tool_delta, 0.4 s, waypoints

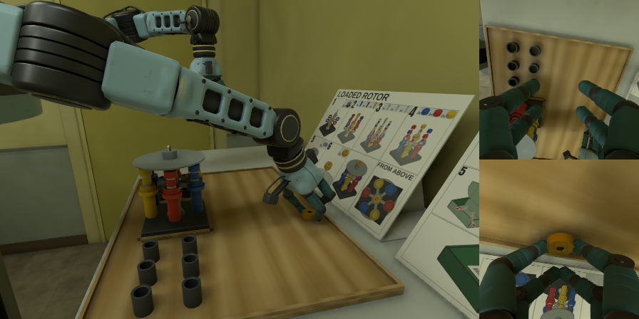R 155 267 533, 44 85 30, -57 0 82, 24, tips 18 -19 131, 19 21 131, -19 6 127, -19 -6 127. L -91 73 763, 0 100 0, 94 0 34, 44, tips 18 30 131, 19 -30 131, -19 -30 131, -19 30 131. Base. Camera 301, -1 28 96, 100 3 0

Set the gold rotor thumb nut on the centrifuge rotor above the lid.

R486517437496500494485t500514495i500478492m500490495r500510495 L500500500t500500500i500500500m500500499r500500500 B500500500
